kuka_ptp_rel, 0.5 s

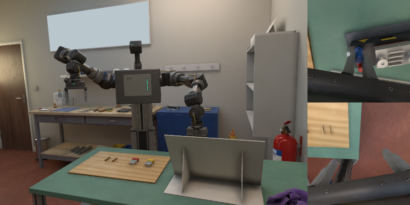R joints 141 46 -130 115 -76 30 150, 454 -365 390, 0 0 -100, 0 -100 0, 110. L joints 90 31 -118 58 -66 15 101, 629 386 109, 0 0 -100, 34 94 0, 17. Torso joints 865. Base. Camera 1904 210 557, -99 -5 -14, -4 100 -4

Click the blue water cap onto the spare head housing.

L: PTP_REL {A1 -1.13, A2 -0.31, A3 0.03, A4 -0.86, A5 0.77, A6 -0.22, A7 -0.26}
L: GRIP(0.2)
